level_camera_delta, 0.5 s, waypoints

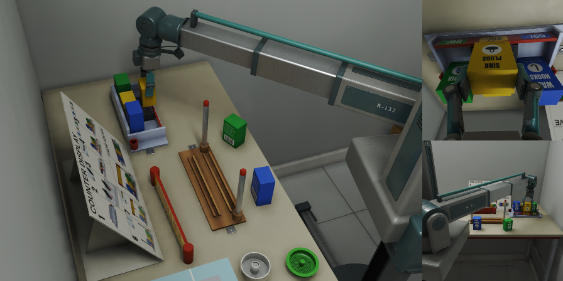R -162 988 1202, -11 99 -3, 31 1 -95, 57. Base. Camera 1963, 3 71 70, 100 -4 0

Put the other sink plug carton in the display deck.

R497500496499496500498 B500500500
